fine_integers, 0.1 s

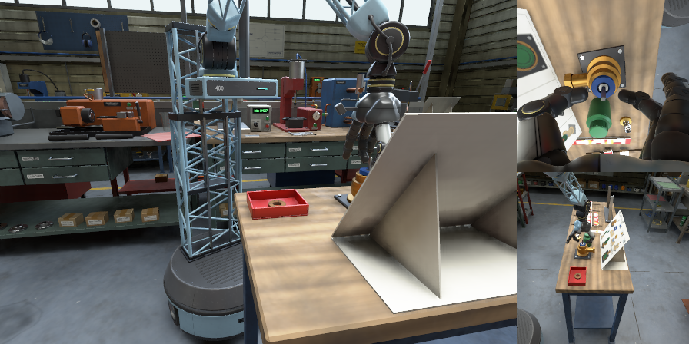R 753 75 117, 1 -1 -100, -80 61 -1, 49, tips 0 -36 159, 30 105 171, 0 36 162, -30 105 171. Camera 1103 -518 287, -78 55 -29, 57 82 0
75258,7511,11684,-13913,28079,-151,4861,0,-3607,15941,3034,10523,17085,0,3584,16228,-3034,10517,17096

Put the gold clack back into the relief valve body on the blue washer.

75227,7628,14481,-13914,28092,-148,5119,0,-3837,16050,3034,11998,16082,0,3678,16228,-3034,11982,16103
